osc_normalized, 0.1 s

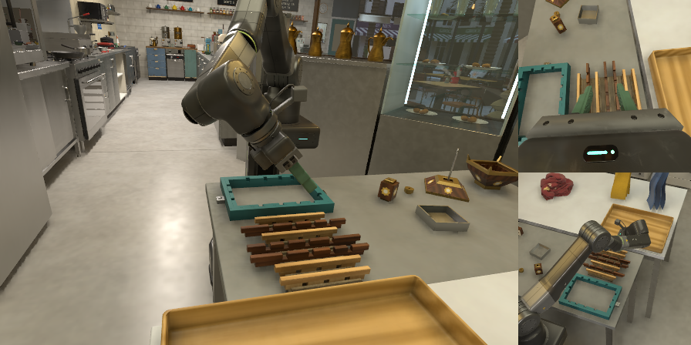R 688 -154 157, 0 67 -74, 100 0 -1, 45. Base. Camera 1187 -381 396, -89 24 -39, 24 97 6

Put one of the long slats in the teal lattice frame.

[0.000, -0.001, -0.100, 0.003, 0.002, 0.002, 0.57, 0.000, 0.000, 0.000]
